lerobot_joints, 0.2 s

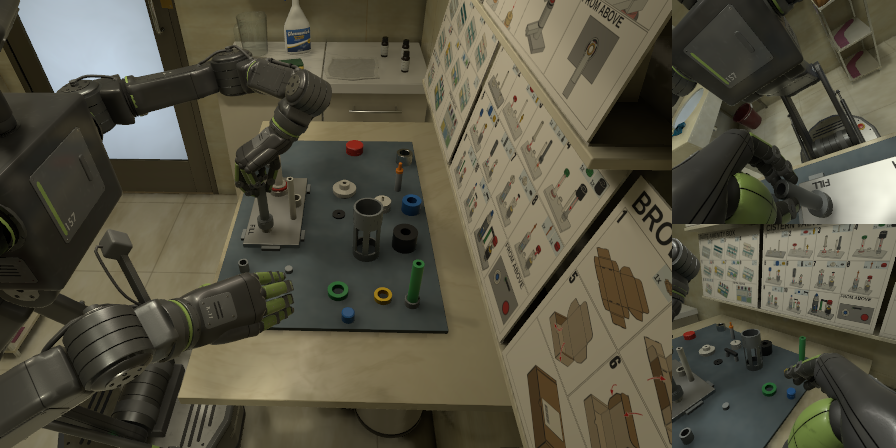R joints 79 80 -65 114 -64 48 -159, 439 -219 181, -7 64 -76, 94 30 16, 96, tips 15 -12 123, 21 106 124, 4 106 125, -13 107 122, -28 104 102. L joints 96 24 -82 78 131 -110 -98, 415 89 137, 0 -1 -100, 96 28 0, 10, tips 14 -34 124, 24 -58 125, 5 -59 125, -10 -43 56, -22 -42 51. Torso joints 344. Base. Camera 585 -615 674, -2 74 -67, 100 2 0
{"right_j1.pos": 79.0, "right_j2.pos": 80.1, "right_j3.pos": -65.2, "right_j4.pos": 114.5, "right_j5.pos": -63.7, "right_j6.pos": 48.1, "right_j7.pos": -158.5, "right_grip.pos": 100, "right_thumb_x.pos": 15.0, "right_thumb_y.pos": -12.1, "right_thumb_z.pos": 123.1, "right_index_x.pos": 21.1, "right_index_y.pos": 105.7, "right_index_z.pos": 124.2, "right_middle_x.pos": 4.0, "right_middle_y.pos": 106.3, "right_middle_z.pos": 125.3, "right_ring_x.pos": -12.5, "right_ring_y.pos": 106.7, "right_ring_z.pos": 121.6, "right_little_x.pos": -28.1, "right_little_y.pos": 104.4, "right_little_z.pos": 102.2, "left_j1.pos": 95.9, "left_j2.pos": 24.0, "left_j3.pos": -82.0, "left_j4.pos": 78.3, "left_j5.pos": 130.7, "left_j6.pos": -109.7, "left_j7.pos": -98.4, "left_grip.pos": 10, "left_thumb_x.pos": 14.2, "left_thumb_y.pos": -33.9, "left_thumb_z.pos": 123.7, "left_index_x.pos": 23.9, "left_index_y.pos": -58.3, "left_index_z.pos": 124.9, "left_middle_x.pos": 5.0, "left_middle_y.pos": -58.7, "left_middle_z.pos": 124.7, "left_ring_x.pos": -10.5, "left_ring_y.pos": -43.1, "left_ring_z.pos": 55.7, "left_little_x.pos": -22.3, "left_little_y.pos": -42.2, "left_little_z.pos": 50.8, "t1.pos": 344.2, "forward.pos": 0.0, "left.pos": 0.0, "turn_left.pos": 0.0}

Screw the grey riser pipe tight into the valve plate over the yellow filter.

{"right_j1.pos": 78.9, "right_j2.pos": 80.2, "right_j3.pos": -65.2, "right_j4.pos": 114.5, "right_j5.pos": -63.7, "right_j6.pos": 48.1, "right_j7.pos": -158.5, "right_grip.pos": 100, "right_thumb_x.pos": 14.9, "right_thumb_y.pos": -12.0, "right_thumb_z.pos": 123.1, "right_index_x.pos": 21.1, "right_index_y.pos": 105.6, "right_index_z.pos": 124.3, "right_middle_x.pos": 3.9, "right_middle_y.pos": 106.3, "right_middle_z.pos": 125.3, "right_ring_x.pos": -12.6, "right_ring_y.pos": 106.7, "right_ring_z.pos": 121.6, "right_little_x.pos": -28.2, "right_little_y.pos": 104.3, "right_little_z.pos": 102.2, "left_j1.pos": 96.0, "left_j2.pos": 24.0, "left_j3.pos": -82.1, "left_j4.pos": 79.1, "left_j5.pos": 130.7, "left_j6.pos": -109.4, "left_j7.pos": -97.4, "left_grip.pos": 0, "left_thumb_x.pos": 13.7, "left_thumb_y.pos": -40.9, "left_thumb_z.pos": 121.7, "left_index_x.pos": 22.9, "left_index_y.pos": -54.8, "left_index_z.pos": 123.9, "left_middle_x.pos": 5.0, "left_middle_y.pos": -55.2, "left_middle_z.pos": 123.1, "left_ring_x.pos": -10.6, "left_ring_y.pos": -43.3, "left_ring_z.pos": 55.6, "left_little_x.pos": -21.8, "left_little_y.pos": -42.3, "left_little_z.pos": 50.8, "t1.pos": 344.2, "forward.pos": 0.0, "left.pos": 0.0, "turn_left.pos": 0.0}
